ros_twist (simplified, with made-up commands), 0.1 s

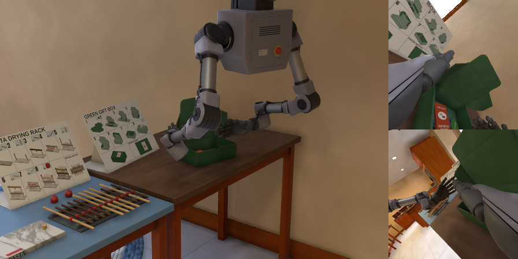R 178 -68 951, -57 79 -23, 79 60 8, 28, tips 56 104 75, 30 143 97, 5 151 105, -20 145 98, -44 122 85. L 273 155 975, 22 -97 0, -97 -22 0, 30, tips 55 -104 74, 30 -143 97, 5 -153 102, -20 -144 98, -44 -122 85. Base. Camera -1650 1648 1707, 75 -60 -28, -62 -78 0

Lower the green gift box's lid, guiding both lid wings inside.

right_twist: {linear: {x: 0.021, y: -0.236, z: 0.051}, angular: {x: 0.33, y: 0.34, z: -0.51}}
right_gripper: {position: 0.028}
right_thumb: {thumb_x: 0.000, thumb_y: 0.000, thumb_z: 0.000}
right_index: {index_x: 0.000, index_y: 0.000, index_z: 0.000}
right_middle: {middle_x: 0.000, middle_y: 0.000, middle_z: 0.000}
right_ring: {ring_x: 0.000, ring_y: 0.000, ring_z: 0.000}
right_little: {little_x: 0.000, little_y: 0.000, little_z: 0.000}
left_twist: {linear: {x: 0.059, y: -0.001, z: 0.023}, angular: {x: 0.01, y: 0.01, z: 0.07}}
left_gripper: {position: 0.030}
left_thumb: {thumb_x: 0.000, thumb_y: 0.000, thumb_z: 0.000}
left_index: {index_x: 0.000, index_y: 0.000, index_z: 0.000}
left_middle: {middle_x: 0.000, middle_y: 0.000, middle_z: 0.000}
left_ring: {ring_x: 0.000, ring_y: 0.000, ring_z: 0.000}
left_little: {little_x: 0.000, little_y: 0.000, little_z: 0.000}
cmd_vel: {linear: {x: 0.000, y: 0.000}, angular: {z: 0.00}}
